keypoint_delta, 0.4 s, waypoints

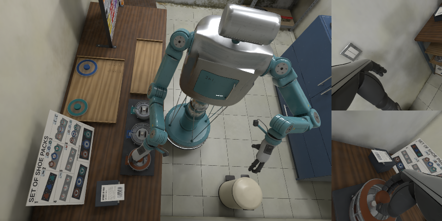R -39 1081 212, -1 100 -1, -88 -2 -48, 33, tips 15 24 124, 24 71 125, 6 72 125. L 502 906 190, 0 100 0, 27 0 96, 96, tips 15 12 123, 21 -106 124, 4 -106 125. Base. Camera 1176, 8 90 42, 100 -9 0

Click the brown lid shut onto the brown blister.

R503530500486499493512500507t502521495i498490498m500490497 L500500500 B500500500
